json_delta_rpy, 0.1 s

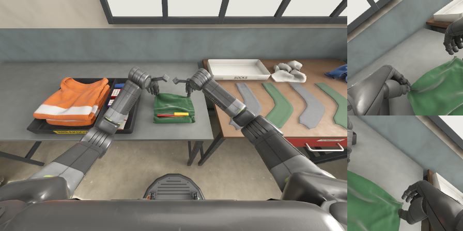R 615 -89 56, 5 5 -100, 100 0 5, 26, tips 15 26 124, 21 67 125, 4 67 125, -13 68 122, -28 70 109. L 600 102 74, 3 -11 -99, -100 0 -3, 0, tips 17 -47 124, 23 -57 127, 4 -43 124, -13 -47 121, -28 -49 109. Base. Head 0 52. Camera 92 0 562, 57 0 -82, 0 -100 0

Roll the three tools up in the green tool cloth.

{"right": {"position": {"x": 2.6, "y": -0.1, "z": -5.4}, "rotation": {"roll": -0.2, "pitch": 0.5, "yaw": 0.1}}}
